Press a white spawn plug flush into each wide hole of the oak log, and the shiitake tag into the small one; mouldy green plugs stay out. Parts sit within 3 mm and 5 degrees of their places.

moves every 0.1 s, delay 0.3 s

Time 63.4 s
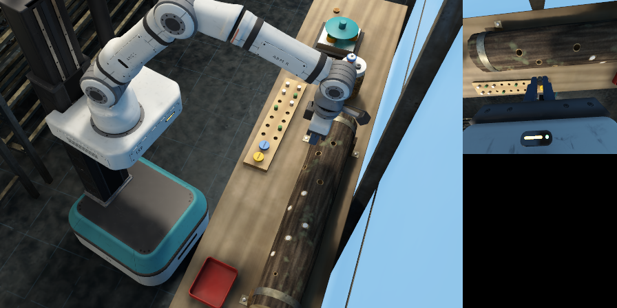C556 R556745425493600504463501407011e474663454

R506505467
R503512479
R501510491
hold
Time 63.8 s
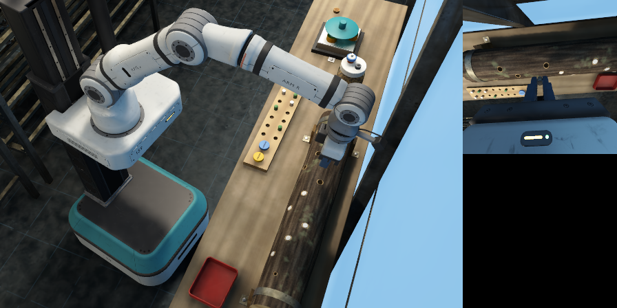C556 R560742405491600504463501407011e480672444

R500500500
hold
R499501500
R499506501500500501500
R499512501
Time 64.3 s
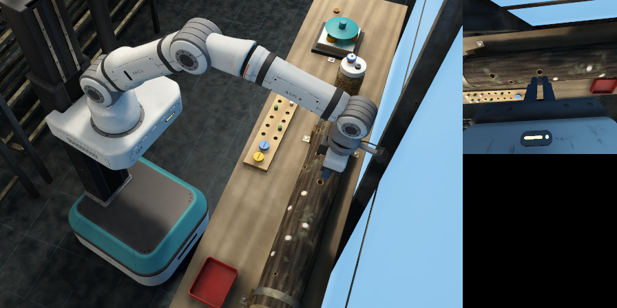C556 R560745401491600504463501407011e482676441

R499517501
R499518501
R498516501
R498514501
